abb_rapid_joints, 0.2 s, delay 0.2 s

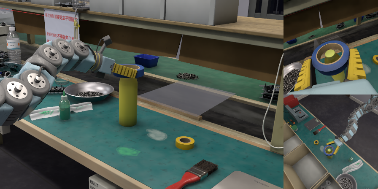R joints -53 5 25 25 3 -21 -131, 752 312 208, 90 23 -37, 25 -97 0, 91. Torso joints 261. Base. Camera 288 -794 524, 41 85 -32, 90 -43 2
MoveAbsJ [-53.0,5.0,24.9,24.8,3.0,-20.6,-130.6], vmax, fine, tool0;
g_MoveTo 91.3;
Set_torso [261.1];
Set_base [0.0,0.0,0.0];

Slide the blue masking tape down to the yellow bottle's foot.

MoveAbsJ [-55.7,4.4,21.9,22.1,-5.8,-17.2,-127.0], vmax, fine, tool0;
g_MoveTo 81.4;
Set_base [-0.1,0.2,0.0];
